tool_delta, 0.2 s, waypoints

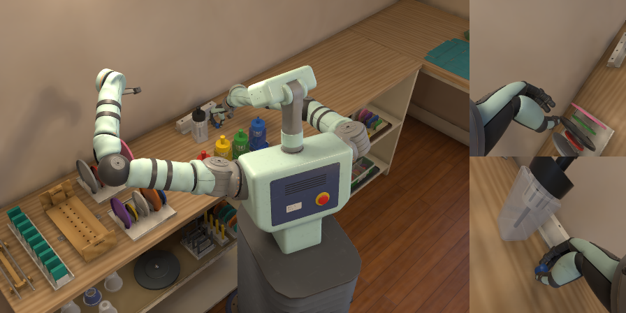R -75 1339 1652, -1 100 0, -89 -1 46, 11, tips 13 26 105, 20 50 106, 5 49 105. L -407 1020 1327, 0 100 0, 49 0 -87, 16, tips 13 -25 104, 20 -54 105, 5 -54 105. Base. Camera 1361, 0 68 73, 100 0 0

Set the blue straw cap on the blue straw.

R501495478500500499489t501509497i499495498m500495498 L500500500500500500501t500500500i500500500m500500500
